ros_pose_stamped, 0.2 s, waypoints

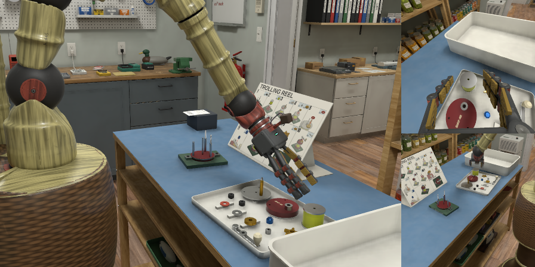R 615 -336 118, 28 -68 -68, -93 -38 0, 76. Camera -143 -969 553, 53 79 -30, 84 -55 2
pose: {position: {x: 0.6146, y: -0.3362, z: 0.1181}, orientation: {x: 0.761, y: -0.511, z: 0.332, w: 0.223}}
gripper: {position: 0.0762}

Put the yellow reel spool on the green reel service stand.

pose: {position: {x: 0.6189, y: -0.3449, z: 0.0833}, orientation: {x: 0.761, y: -0.511, z: 0.330, w: 0.224}}
